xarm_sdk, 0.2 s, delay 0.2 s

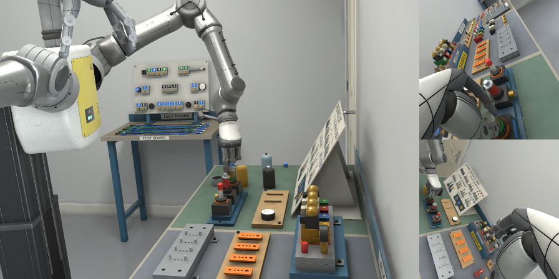R 263 -422 522, 0 0 -100, 94 34 0, 104, tips 9 -10 133, 25 112 135, 7 113 135, -11 113 131. L 515 61 108, -1 0 -100, -9 100 0, 1, tips 16 -37 133, 24 -60 133, 7 -49 67, -11 -46 60. Base. Camera 464 -1282 535, 0 97 -24, 100 -2 -8
right.set_servo_cartesian([262.5, -422.2, 522.2, -180.0, -0.1, 110.0])
right.set_gripper_position(850)
right.move_thumb(8.8, -10.0, 133.1)
right.move_index(24.9, 112.3, 134.9)
right.move_middle(6.5, 112.7, 135.3)
right.move_ring(-11.4, 113.1, 131.3)
left.set_servo_cartesian([515.0, 60.8, 108.0, 179.9, -0.6, -175.1])
left.set_gripper_position(10)
left.move_thumb(16.5, -37.0, 132.7)
left.move_index(24.3, -60.0, 133.3)
left.move_middle(7.2, -48.7, 67.3)
left.move_ring(-10.7, -46.1, 60.4)
base.move(0.0, 0.0, 0.0)

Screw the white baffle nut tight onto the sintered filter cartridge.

right.set_servo_cartesian([264.0, -422.3, 521.9, -179.9, -0.1, 110.0])
right.move_thumb(8.8, -9.9, 133.1)
right.move_index(24.9, 112.2, 134.9)
right.move_ring(-11.4, 113.1, 131.4)
left.set_servo_cartesian([520.1, 60.4, 108.6, 179.9, -0.3, -175.2])
left.set_gripper_position(0)
left.move_thumb(17.4, -48.0, 128.9)
left.move_index(21.3, -50.7, 129.7)
left.move_middle(7.2, -47.9, 68.0)
left.move_ring(-10.6, -45.7, 60.5)
